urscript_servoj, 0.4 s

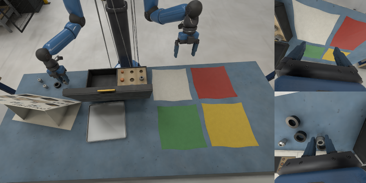R joints 29 4 91 4 -87 -29, 445 -400 58, 14 0 -99, 0 100 0, 32. L joints 33 3 120 11 -106 -28, 445 405 224, 34 0 -94, 0 100 0, 94. Torso joints 837. Base. Camera 958 106 788, -46 0 -89, 8 100 -4
servoj([0.5042, 0.0647, 1.5842, 0.0689, -1.5226, -0.5075]) # right
rq_move(169) # right
servoj([0.5797, 0.0598, 2.0895, 0.1948, -1.8473, -0.4946]) # left
rq_move(0) # left
set_torso([0.837])
set_base([0.000, 0.000, 0.0000])

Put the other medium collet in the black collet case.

servoj([0.4267, 0.0373, 1.8266, 0.0758, -1.6998, -0.4144]) # right
rq_move(255) # right
servoj([0.5807, 0.0599, 2.0890, 0.1954, -1.8471, -0.4954]) # left
set_base([0.000, 0.000, -0.0001])
